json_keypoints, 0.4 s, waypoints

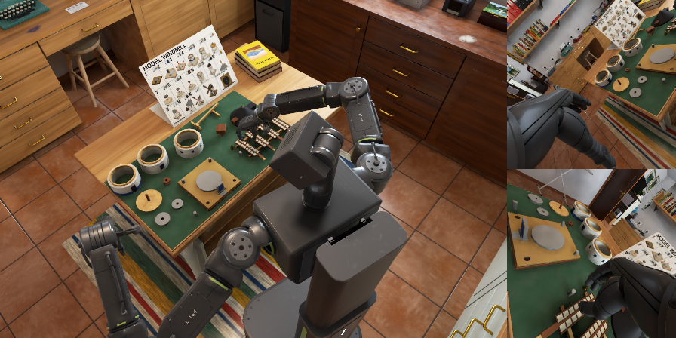R 583 -99 130, -1 -1 -100, 67 74 -1, 26, tips 13 20 104, 20 59 105, 6 58 105, -8 33 55, -18 33 50. L 320 469 302, 0 0 -100, -100 0 0, 81, tips 13 10 103, 18 -89 104, 3 -90 105, -11 -90 102, -24 -88 86. Base. Camera -295 353 1226, 53 -29 -80, -51 -86 -3
{"right": {"points": [584.3, -98.2, 250.0, 567.7, -115.7, 130.3, 598.3, -82.1, 129.8], "thumb": [12.6, 20.4, 104.2], "index": [19.9, 58.7, 105.1], "middle": [5.6, 58.4, 105.2], "ring": [-8.2, 33.4, 55.5], "little": [-18.1, 33.1, 49.9]}, "left": {"points": [320.5, 468.1, 422.4, 270.1, 468.5, 302.4, 370.7, 468.6, 302.3], "thumb": [12.6, 10.4, 103.3], "index": [17.7, -89.0, 104.2], "middle": [3.4, -89.5, 105.2], "ring": [-10.5, -90.1, 102.1], "little": [-23.7, -87.9, 85.7]}, "base": [0.0, 0.0, 0.000]}

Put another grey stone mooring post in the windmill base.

{"right": {"points": [608.2, -71.4, 184.9, 592.7, -87.6, 64.8, 624.2, -54.6, 65.0], "thumb": [12.7, 20.4, 104.2], "ring": [-8.3, 34.1, 54.6], "little": [-18.0, 33.2, 49.8]}, "left": {"points": [320.5, 468.2, 422.3, 270.1, 468.5, 302.3, 370.7, 468.6, 302.3]}, "base": [0.0, 0.2, 0.000]}
